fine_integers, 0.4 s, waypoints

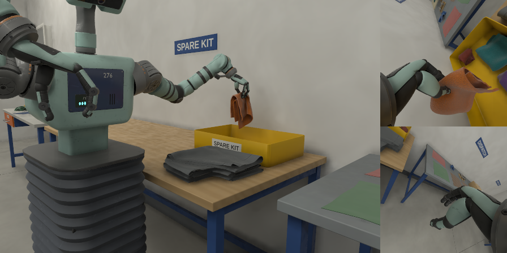R 463 -251 302, 6 7 -100, 64 76 9, 47, tips 13 10 105, 18 69 105, 4 69 105. L 143 769 276, -3 29 -96, -98 -21 -3, 1, tips 7 -27 104, 18 -38 104, 3 -43 107. Base. Camera 909 -441 349, -67 72 -16, 73 68 0
46332,-25094,30235,10640,29182,1292,4675,1293,958,10490,1772,6885,10525,355,6902,10497,14299,76856,27613,-22790,18264,3053,92,671,-2666,10394,1771,-3776,10400,314,-4260,10724,0,0,0

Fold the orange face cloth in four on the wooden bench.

46316,-25121,30217,10639,29181,1294,4669,1302,945,10490,1769,6898,10525,359,6929,10532,19644,73563,27977,-21831,19536,857,0,1581,-6090,8740,1437,-1829,9192,467,-2716,9797,10,0,-1
